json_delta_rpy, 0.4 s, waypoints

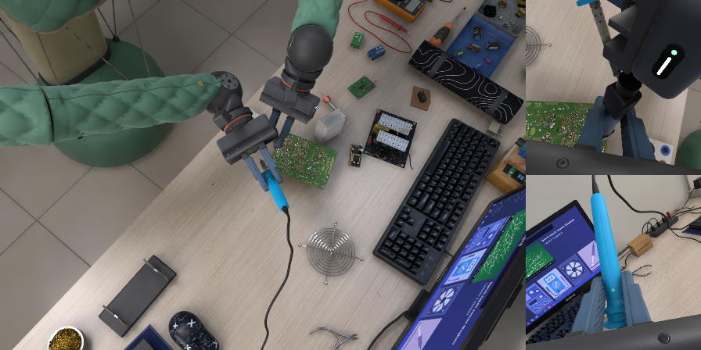R 927 -77 214, 95 -27 -13, -30 -91 -29, 19. L 849 23 155, 17 -55 -82, -97 -23 -5, 18. Base. Camera 1111 -373 1036, -23 33 -92, 72 69 7

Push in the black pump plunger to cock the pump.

{"right": {"position": {"x": -4.0, "y": -3.2, "z": -44.5}, "rotation": {"roll": 9.7, "pitch": 1.6, "yaw": -4.7}, "grip": 0.00}, "left": {"position": {"x": -0.4, "y": 13.5, "z": -5.7}, "rotation": {"roll": -9.6, "pitch": -1.1, "yaw": 5.0}, "grip": 0.00}, "base": {"forward": 0.0, "left": 0.2, "turn_left": 0.1}}
